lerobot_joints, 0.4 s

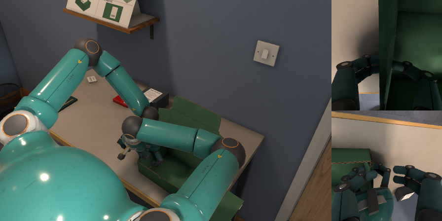R joints 107 24 -78 110 59 -76 14, 403 152 90, 31 32 -90, -19 94 27, 32, tips 0 -28 135, 12 20 131, -12 20 130. L joints 132 47 -128 110 -78 43 -15, 449 116 15, 0 -1 -100, -2 -100 1, 15, tips 0 18 130, 12 -15 130, -12 -15 130. Torso joints 406. Base. Camera -127 -407 871, 63 49 -61, 63 -78 2
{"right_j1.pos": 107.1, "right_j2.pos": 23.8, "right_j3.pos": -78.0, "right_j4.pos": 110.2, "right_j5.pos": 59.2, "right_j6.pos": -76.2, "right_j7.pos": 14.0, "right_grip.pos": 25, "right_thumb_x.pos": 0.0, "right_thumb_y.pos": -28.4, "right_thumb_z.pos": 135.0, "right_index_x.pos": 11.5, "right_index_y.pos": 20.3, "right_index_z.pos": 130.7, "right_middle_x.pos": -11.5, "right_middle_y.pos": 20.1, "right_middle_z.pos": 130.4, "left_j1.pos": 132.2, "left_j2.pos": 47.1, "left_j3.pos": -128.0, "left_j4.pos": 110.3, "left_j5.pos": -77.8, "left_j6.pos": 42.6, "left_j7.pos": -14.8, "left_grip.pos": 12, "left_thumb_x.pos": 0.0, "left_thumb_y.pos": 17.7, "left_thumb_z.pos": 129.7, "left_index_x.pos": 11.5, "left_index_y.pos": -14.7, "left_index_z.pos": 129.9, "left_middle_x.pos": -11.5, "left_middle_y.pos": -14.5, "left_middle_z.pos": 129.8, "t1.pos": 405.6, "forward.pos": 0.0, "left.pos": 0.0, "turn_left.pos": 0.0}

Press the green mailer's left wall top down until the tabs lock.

{"right_j1.pos": 106.7, "right_j2.pos": 23.9, "right_j3.pos": -78.2, "right_j4.pos": 110.2, "right_j5.pos": 58.9, "right_j6.pos": -75.9, "right_j7.pos": 14.0, "right_grip.pos": 24, "right_thumb_x.pos": 0.0, "right_thumb_y.pos": -26.4, "right_thumb_z.pos": 132.1, "right_index_x.pos": 11.5, "right_index_y.pos": 20.1, "right_index_z.pos": 130.5, "right_middle_x.pos": -11.5, "right_middle_y.pos": 20.7, "right_middle_z.pos": 130.3, "left_j1.pos": 132.3, "left_j2.pos": 47.1, "left_j3.pos": -128.2, "left_j4.pos": 110.4, "left_j5.pos": -77.9, "left_j6.pos": 42.7, "left_j7.pos": -14.6, "left_grip.pos": 0, "left_thumb_x.pos": 0.0, "left_thumb_y.pos": 3.0, "left_thumb_z.pos": 119.7, "left_index_x.pos": 11.5, "left_index_y.pos": -4.4, "left_index_z.pos": 124.1, "left_middle_x.pos": -11.5, "left_middle_y.pos": -4.4, "left_middle_z.pos": 124.0, "t1.pos": 405.6, "forward.pos": 0.0, "left.pos": 0.1, "turn_left.pos": 0.0}
